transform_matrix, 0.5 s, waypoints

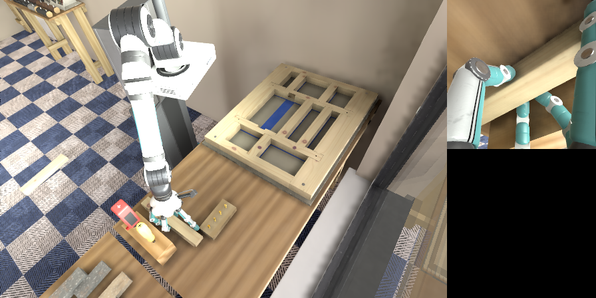R 268 -541 33, -4 -17 -98, -25 -95 17, 36, tips 0 -26 146, 100 -32 140, 13 22 145, -14 22 145, -100 -32 139. Base. Camera 689 -799 900, -32 55 -77, 92 37 -11
matrix: 0.967 -0.250 -0.043 0.268 -0.254 -0.953 -0.167 -0.541 0.000 0.173 -0.985 0.033; gripper: 0.036; thumb: 0.000 -0.026 0.146; index: 0.100 -0.032 0.140; middle: 0.013 0.022 0.145; ring: -0.014 0.022 0.145; little: -0.100 -0.032 0.139
base: 0.000 0.000 0.000

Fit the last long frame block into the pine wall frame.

matrix: 0.967 -0.250 -0.043 0.274 -0.254 -0.953 -0.167 -0.524 0.000 0.173 -0.985 0.089; gripper: 0.022; thumb: 0.000 -0.003 0.134; middle: 0.007 0.004 0.136; ring: -0.008 0.006 0.137; little: -0.090 -0.029 0.145
